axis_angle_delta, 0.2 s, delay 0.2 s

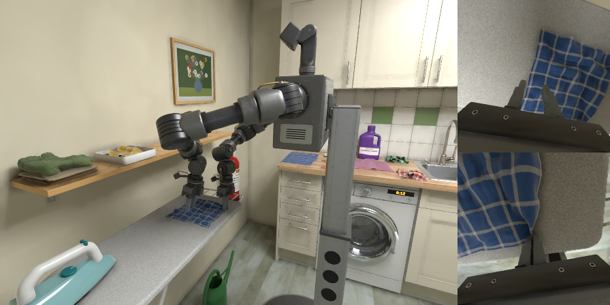R 402 67 894, 1 7 -100, 2 -100 -7, 2. L 486 251 960, 23 2 -97, 7 -100 0, 33. Base. Camera -136 1072 1451, 44 -87 -23, -89 -45 -1

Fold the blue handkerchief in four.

right position: 0.0 0.0 0.0; gripper: 0.0
left position: -5.6 -0.6 -1.8; rotation: -0.08 0.95 -0.29 8.3; gripper: 4.0
base: 0.0 0.0 0.0
